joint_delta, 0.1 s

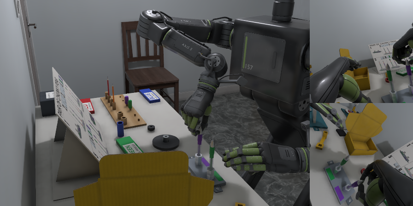R joints 102 18 -109 127 51 -76 103, 378 14 119, 1 0 -100, 96 26 1, 1, tips 17 35 106, 19 57 108, 7 45 63, -10 43 56, -22 42 50. L joints -14 13 23 127 83 -58 -27, 397 201 122, 42 -67 -61, -74 14 -66, 96, tips 15 12 123, 21 -106 124, 4 -106 125, -13 -107 122, -28 -104 102. Torso joints 394. Base. Camera 967 656 600, -51 -76 -40, -83 56 -1

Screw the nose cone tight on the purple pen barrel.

R500499500499502499499499t501501500i500498499m500500501r500499500l501500500 B500500500
